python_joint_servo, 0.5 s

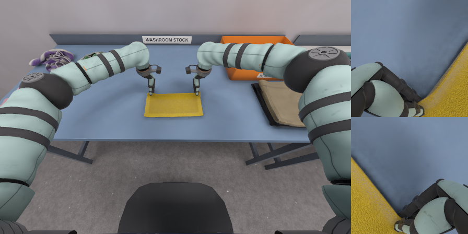R joints 102 38 -97 65 122 -78 61, 608 -108 826, -50 -6 -87, 86 11 -50, 0, tips 14 30 105, 18 42 106, 3 42 105. L joints 88 39 -72 66 109 -94 67, 609 124 827, -49 5 -87, -86 10 50, 0, tips 12 -29 105, 18 -41 105, 4 -42 106. Torso joints 174. Base. Head 0 46. Camera 185 0 1275, 52 0 -85, 0 -100 0
right.servo_j([1.780, 0.662, -1.697, 1.127, 2.134, -1.354, 1.071])
right.gripper.move(0.000)
right.move_thumb(0.014, 0.030, 0.105)
right.move_index(0.018, 0.042, 0.106)
right.move_middle(0.003, 0.042, 0.105)
left.servo_j([1.544, 0.683, -1.251, 1.149, 1.901, -1.644, 1.168])
left.gripper.move(0.000)
left.move_thumb(0.012, -0.029, 0.105)
left.move_index(0.018, -0.041, 0.105)
left.move_middle(0.004, -0.042, 0.106)
torso.move(0.174)
base.move(0.000, 0.000, 0.000)
head.move(0.001, 0.798)

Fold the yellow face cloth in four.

right.servo_j([1.780, 0.662, -1.697, 1.126, 2.134, -1.354, 1.070])
right.gripper.move(0.025)
right.move_thumb(0.012, 0.018, 0.105)
right.move_index(0.018, 0.061, 0.106)
right.move_middle(0.003, 0.060, 0.105)
left.servo_j([1.543, 0.683, -1.251, 1.148, 1.902, -1.645, 1.166])
left.gripper.move(0.024)
left.move_thumb(0.012, -0.018, 0.104)
left.move_index(0.018, -0.060, 0.105)
left.move_middle(0.003, -0.060, 0.105)
